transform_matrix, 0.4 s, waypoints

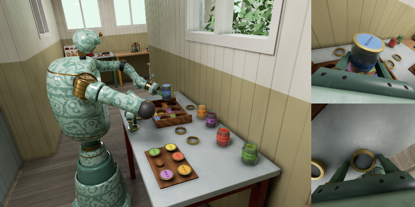R 290 -84 17, 0 -1 -100, -41 -91 1, 88. L 564 18 170, 79 -51 -35, -55 -84 0, 67. Base. Camera 130 -1220 662, 25 88 -40, 95 -30 -6
right matrix: 0.913 -0.408 -0.002 0.290 -0.408 -0.913 -0.013 -0.084 0.003 0.013 -1.000 0.017; gripper: 0.088
left matrix: 0.288 -0.545 0.787 0.564 -0.193 -0.838 -0.510 0.018 0.938 -0.005 -0.346 0.170; gripper: 0.067
base: 0.000 0.000 0.000

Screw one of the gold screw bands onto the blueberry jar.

right matrix: 0.913 -0.408 -0.001 0.289 -0.408 -0.913 -0.012 -0.085 0.004 0.012 -1.000 0.015
left matrix: 0.286 -0.545 0.788 0.564 -0.192 -0.838 -0.511 0.018 0.939 -0.005 -0.344 0.171; gripper: 0.055
